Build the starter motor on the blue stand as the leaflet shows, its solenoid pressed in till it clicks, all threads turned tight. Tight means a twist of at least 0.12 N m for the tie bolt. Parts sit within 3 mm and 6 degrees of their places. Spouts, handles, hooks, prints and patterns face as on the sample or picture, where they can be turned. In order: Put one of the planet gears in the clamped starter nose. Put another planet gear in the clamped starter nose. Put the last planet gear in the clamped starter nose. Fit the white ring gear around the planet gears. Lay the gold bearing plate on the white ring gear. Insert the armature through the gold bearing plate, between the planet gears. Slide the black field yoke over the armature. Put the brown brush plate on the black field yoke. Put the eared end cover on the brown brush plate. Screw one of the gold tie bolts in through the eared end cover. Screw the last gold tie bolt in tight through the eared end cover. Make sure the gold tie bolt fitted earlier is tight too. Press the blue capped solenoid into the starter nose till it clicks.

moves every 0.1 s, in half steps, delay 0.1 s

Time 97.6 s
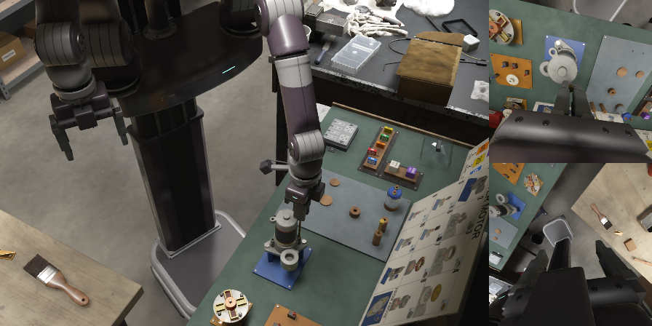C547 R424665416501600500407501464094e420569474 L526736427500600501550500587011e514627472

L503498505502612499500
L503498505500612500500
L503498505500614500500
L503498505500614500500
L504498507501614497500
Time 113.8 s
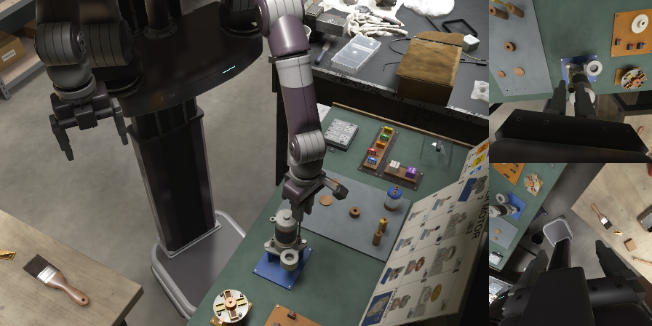C547 R425665416501600500407500464094e420569474 L526737427499600501435500424021e514628472

L501498502499390498500
L501498502499390498500
L499498503500392500500
L500500504500392500500
L500500504500392500500
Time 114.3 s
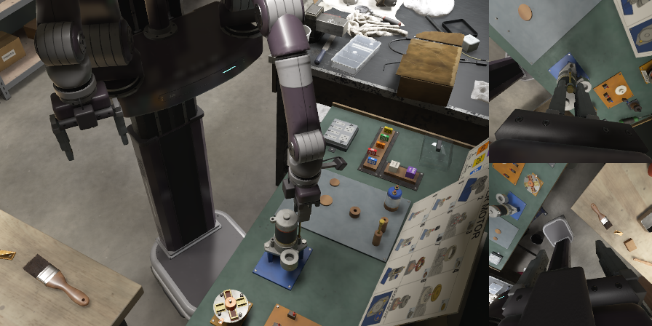C547 R425665416501600500407500463094e420569474 L526737427500600501529501404021e514627472

L500498504500390500500
L499498503500390500500
L499498503500390500500
L499498503500390500500
L501498502500390500500
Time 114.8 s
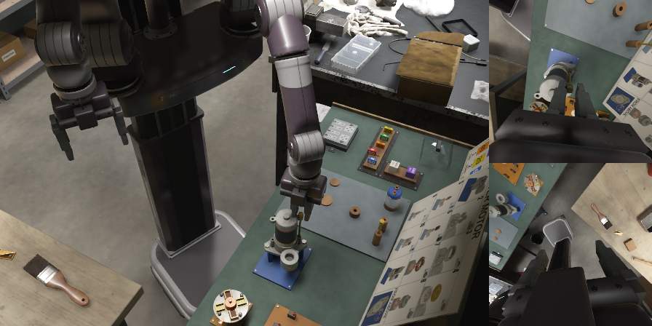C547 R425665416501600500407500463094e420569474 L526737427500600501596500472021e514627472

L501498502500390500500
L500498504500390500500
L500500504500390500500
L499500503500390500500
L501498502497390499500
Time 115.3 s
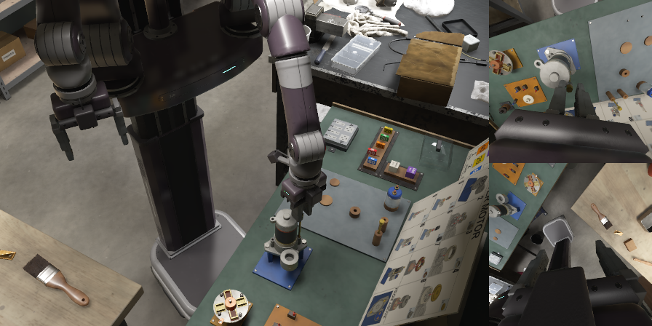C547 R425665416501600500407500463094e420569474 L526737427500600502576499565021e514627471

L501498502497390499500
L500498504500390500500
L499498503500390500500
L499498503500390500500
L499498503500392500500
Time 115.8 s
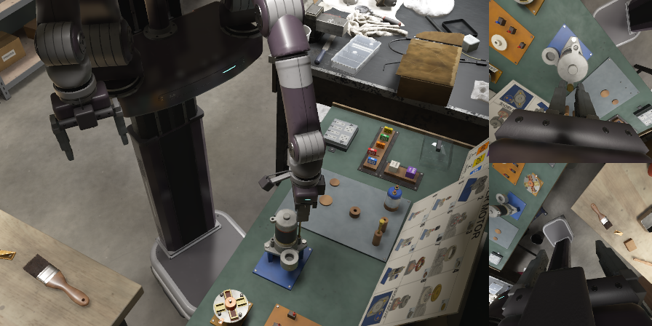C547 R425665416501600500407500463094e420569474 L526737427500600501487499599021e514627471

L501498502500392500500
L501498502499396498500
L499498503499424498500
L499498503498462501500
L499498503498486501500
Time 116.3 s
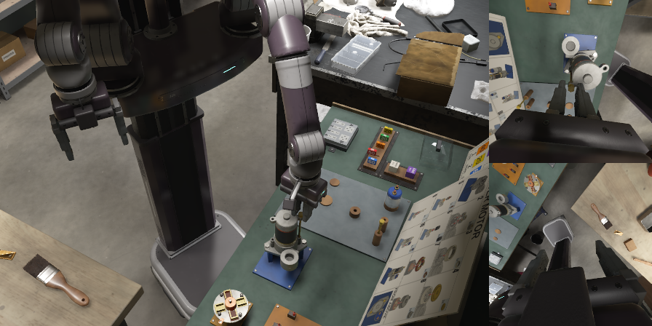C547 R425665416501600500407500463094e420569474 L526737427500600502418499558021e514627471

hold
hold
L501498502500500500489
hold
hold
